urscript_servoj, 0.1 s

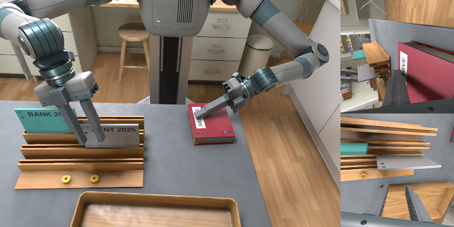R joints 90 41 -77 85 -89 81 -131, 742 -224 966, 25 29 -92, 6 95 31, 42. L joints 40 55 -54 123 87 -35 67, 540 85 854, 29 -86 -41, -16 38 -91, 0. Torso joints 610. Base. Camera 1159 -49 1479, -71 4 -71, 1 100 5
servoj([1.5702, 0.7231, -1.3415, 1.4783, -1.5534, 1.4076, -2.2924]) # right
rq_move(171) # right
servoj([0.6977, 0.9583, -0.9378, 2.1473, 1.5123, -0.6095, 1.1629]) # left
rq_move(255) # left
set_torso([0.610])
set_base([0.000, 0.000, 0.0000])

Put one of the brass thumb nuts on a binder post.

servoj([1.5564, 0.6654, -1.4214, 1.3062, -1.6135, 1.4823, -2.4085]) # right
servoj([0.6993, 0.9576, -0.9399, 2.1460, 1.5114, -0.6154, 1.1670]) # left
set_base([0.000, 0.000, -0.0002])
